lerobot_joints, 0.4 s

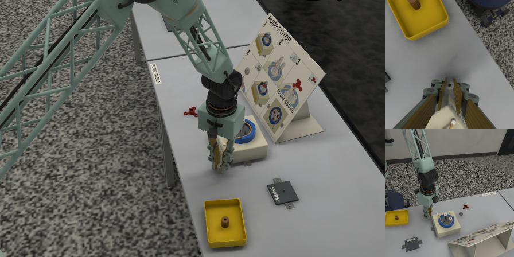R joints -30 54 100 0 26 -17, 721 403 39, 0 0 -100, -74 68 0, 21. Torso joints 207. Camera 437 -581 1140, 14 72 -68, 97 -22 -3
{"j1.pos": -30.2, "j2.pos": 54.1, "j3.pos": 99.8, "j4.pos": 0.0, "j5.pos": 26.0, "j6.pos": -17.2, "grip.pos": 12, "t1.pos": 207.3}

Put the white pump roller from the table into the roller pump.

{"j1.pos": -30.2, "j2.pos": 50.9, "j3.pos": 100.0, "j4.pos": -0.1, "j5.pos": 29.0, "j6.pos": -21.9, "grip.pos": 0, "t1.pos": 207.3}
